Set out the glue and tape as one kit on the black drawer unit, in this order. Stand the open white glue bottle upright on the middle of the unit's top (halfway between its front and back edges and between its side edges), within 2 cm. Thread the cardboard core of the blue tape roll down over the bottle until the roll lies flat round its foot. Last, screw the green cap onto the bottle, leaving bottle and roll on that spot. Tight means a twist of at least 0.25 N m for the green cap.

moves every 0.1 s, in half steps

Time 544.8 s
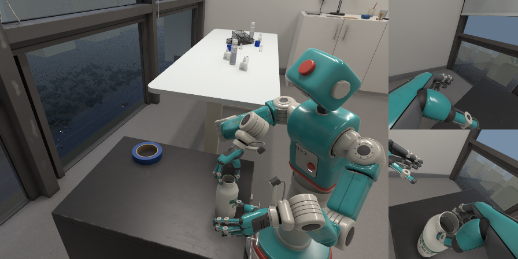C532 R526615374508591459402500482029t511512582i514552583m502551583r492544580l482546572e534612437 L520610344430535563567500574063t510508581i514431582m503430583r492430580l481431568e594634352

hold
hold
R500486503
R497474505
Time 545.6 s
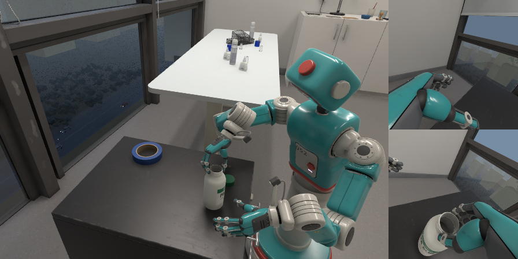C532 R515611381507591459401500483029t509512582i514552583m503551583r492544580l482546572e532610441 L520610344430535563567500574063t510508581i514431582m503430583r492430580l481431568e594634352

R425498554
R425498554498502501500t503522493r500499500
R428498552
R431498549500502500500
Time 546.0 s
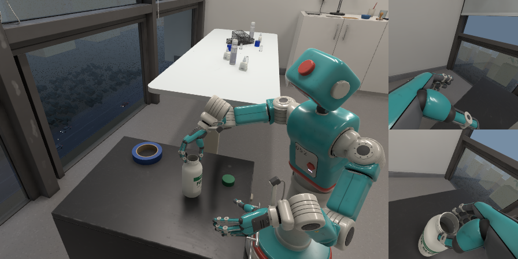C532 R499611392507590458401500484029t509512582i514552583m503551583r491544580l482546572e531610451 L520610344430535563567500574063t510508581i514431582m503430583r492430580l481431568e594634352

R432498546
R436498545
R446496539
R460496530501502502500
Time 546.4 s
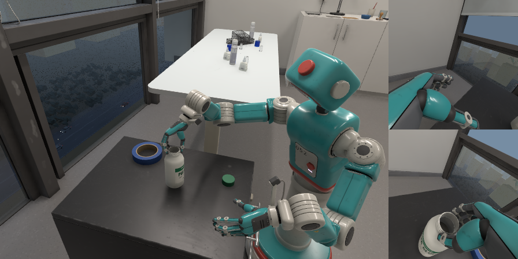C532 R486611401507591458401500485029t510512582i514552583m503551583r491544580l482546572e531608454 L520610344430535563567500574063t510508581i514431582m503430583r492430580l481431568e594634352

R470498523
R479498518
R489498509
hold
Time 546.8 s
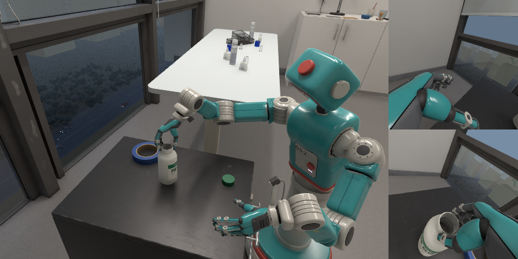C532 R482611404506591459401500485029t510512582i514552583m503551583r491544580l482546572e531607454 L520610344430535563567500574063t510508581i514431582m503430583r492430580l481431568e594634352

hold
hold
hold
hold
R504496499
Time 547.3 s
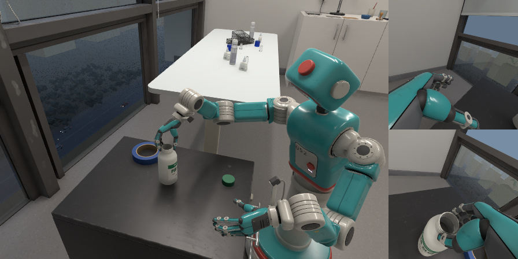C532 R482611404506591459401500485029t510512582i514552583m503551583r491544580l482546572e531607454 L520610344430535563567500574063t510508581i514431582m503430583r492430580l481431568e594634352

hold
hold
hold
R505508506
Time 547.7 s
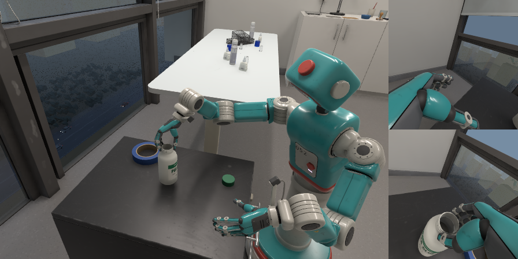C532 R482611403506591459401500485029t510512582i514552583m503551583r491544580l482546572e531606454 L520610344430535563567500574063t510508581i514431582m503430583r492430580l481431568e594634352

R507518508
R505520506
R503516503t502517496i500489498m500493498
R504508502t501506499i500496499m500498499
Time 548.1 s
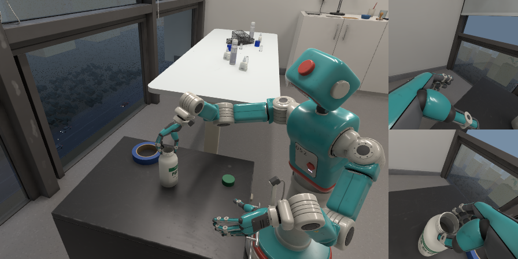C532 R482615404506591459401500485029t510512582i514552583m503551583r491544580l482546572e531609456 L520610344430535563567500574063t510508581i514431582m503430583r492430580l481431568e594634352

Rt500499500i500501500m500501500r500501500l500501500
Rt499497500i500503500m500503500r500504500l500504500
Rt499496500i500505500m500505500r500506500l500506500
Rt500487499i500512500m500511500r500515501l500515499
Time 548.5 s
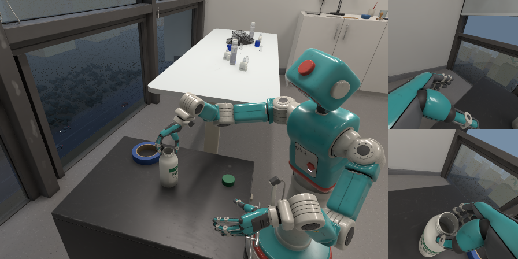C532 R483615404506591459401500486036t509509582i514555583m502554583r491547580l482550572e531610456 L520610344430535563567500574063t510508581i514431582m503430583r492430580l481431568e594634352

Rt500490500i500507500m500508500r500514500
Rr500511500
Rt500499500l500502499
hold
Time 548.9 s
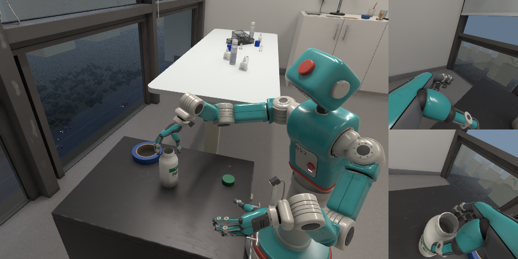C532 R483615404506591459401500486053t509499582i514562583m502562583r491562580l482562571e531609456 L520610344430535563567500574063t510508581i514431582m503430583r492430580l481431568e594634352

hold
R503472503
R499446508501502502500e495464488
R494442529511510512500e496462501
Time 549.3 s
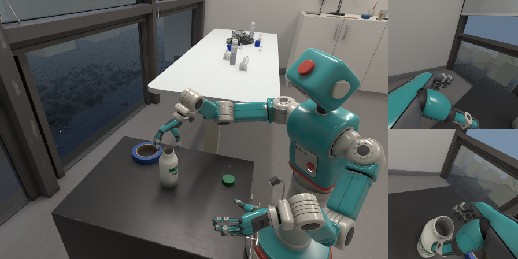C532 R482610405505591459401500486052t509500582i514562583m502562583r491562580l482560572e531606455 L520610344430535563567500574063t510508581i514431582m503430583r492430580l481431568e594634352

R486456554521520521500e499474514
R483480568528526526500e501490523
R481502570531526529500e503500531
R481528564527522525500
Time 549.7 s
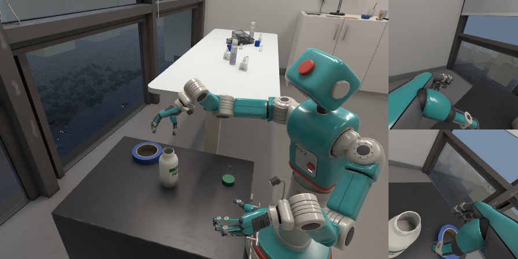C532 R478605418483596477401483501052t509500582i514562583m502562583r491562580l482560572e531603461 L520610344430535563567500574063t510508581i514431582m503430583r492430580l481431568e594634352

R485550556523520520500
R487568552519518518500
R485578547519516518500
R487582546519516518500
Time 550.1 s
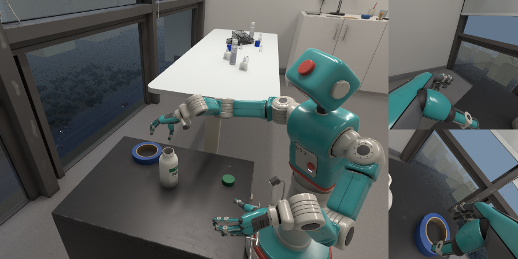C532 R474619430468595495406469510052t509500582i514562583m502562583r491562580l482560572e534610470 L520610344430535563567500574063t510508581i514431582m503430583r492430580l481431568e594634352

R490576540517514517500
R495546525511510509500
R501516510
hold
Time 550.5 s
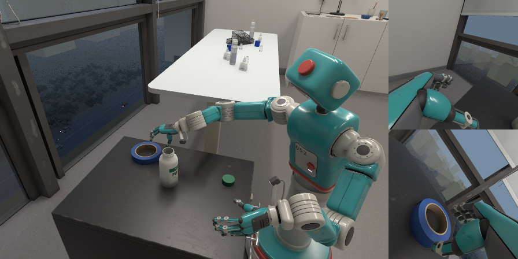C532 R472629436461592506409461514052t509500582i514562583m502562583r491562580l482560572e536614473 L520610344430535563567500574063t510508581i514431582m503430583r492430580l481431568e594634352

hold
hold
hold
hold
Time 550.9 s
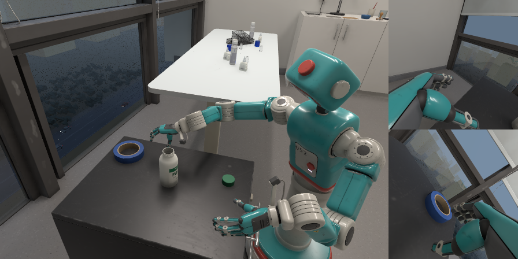C532 R472630436461592506409461514052t509500582i514562583m502562583r491562580l482560572e536614473 L520610344430535563567500574063t510508581i514431582m503430583r492430580l481431568e594634352

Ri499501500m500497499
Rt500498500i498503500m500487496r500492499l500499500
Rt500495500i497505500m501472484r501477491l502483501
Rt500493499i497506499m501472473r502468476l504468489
